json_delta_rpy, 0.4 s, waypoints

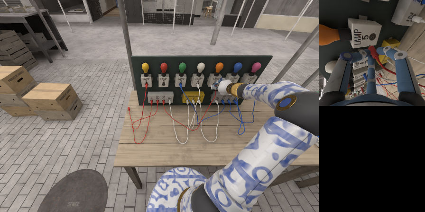R 678 -220 289, 86 13 -50, -51 31 -80, 12, tips 0 -12 145, 19 11 145, -8 3 145. Base. Head 0 46. Camera 21 151 775, 70 0 -72, 0 -100 0

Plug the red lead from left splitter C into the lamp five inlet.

{"arm": {"position": {"x": -10.0, "y": -18.5, "z": -21.5}, "rotation": {"roll": 0.9, "pitch": -1.1, "yaw": 8.7}, "grip": 0.00, "thumb": {"thumb_x": 0.0, "thumb_y": -0.3, "thumb_z": -0.2}, "index": {"index_x": -3.5, "index_y": -1.7, "index_z": -1.4}, "middle": {"middle_x": 3.2, "middle_y": 0.4, "middle_z": -1.1}}, "head": {"pan": -0.1, "tilt": 0.0}}
